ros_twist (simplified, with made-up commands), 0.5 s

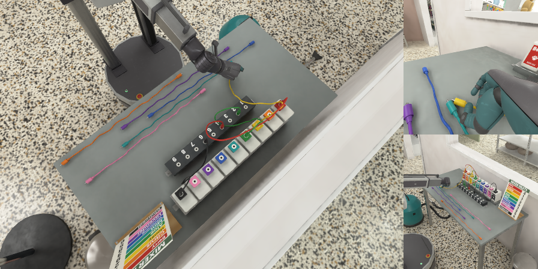R 634 245 24, -30 42 -86, 81 58 0, 5, tips 17 31 104, 18 65 105, 6 36 87, -9 31 79, -18 32 70. Base. Camera 1008 -258 948, -20 18 -96, 61 79 2

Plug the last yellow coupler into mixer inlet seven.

twist: {linear: {x: -0.017, y: 0.022, z: -0.048}, angular: {x: 0.00, y: 0.00, z: 0.05}}
gripper: {position: 0.005}
thumb: {thumb_x: 0.000, thumb_y: 0.000, thumb_z: 0.000}
index: {index_x: 0.000, index_y: 0.000, index_z: 0.000}
middle: {middle_x: 0.000, middle_y: 0.000, middle_z: 0.000}
ring: {ring_x: 0.000, ring_y: 0.000, ring_z: 0.000}
little: {little_x: 0.000, little_y: 0.000, little_z: 0.000}
cmd_vel: {linear: {x: 0.000, y: 0.000}, angular: {z: 0.000}}
